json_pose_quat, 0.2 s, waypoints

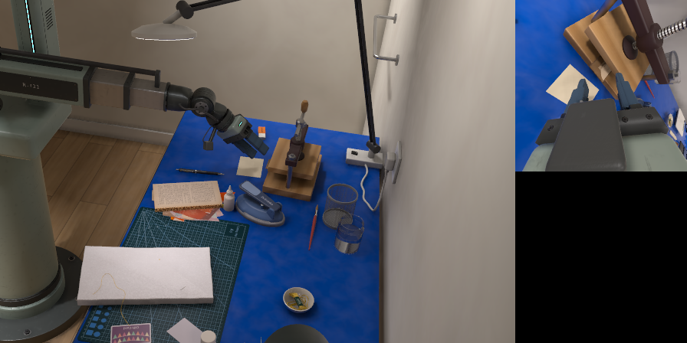R -21 827 68, -4 75 -66, 47 59 65, 52. Camera 1457 980 1119, -79 -8 -60, -16 98 8
{"arm": {"position": [-0.021, 0.827, 0.068], "rotation": [0.118, -0.215, -0.884, -0.398], "gripper": 0.052}}

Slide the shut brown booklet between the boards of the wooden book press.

{"arm": {"position": [-0.021, 0.831, 0.068], "rotation": [0.086, -0.119, -0.868, -0.474], "gripper": 0.053}}
